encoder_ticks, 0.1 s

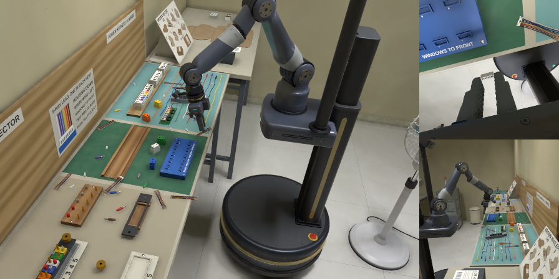R joints -32 45 83 9 64 -152, 411 259 103, -25 0 -97, -1 -100 0, 17. Torso joints 516. Base. Camera 283 1465 922, 6 -81 -59, -99 -13 8
1680,2557,2996,2148,2781,318,17,516,0,0,2048

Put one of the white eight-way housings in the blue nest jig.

1681,2556,2998,2148,2780,317,0,516,24,35,2038
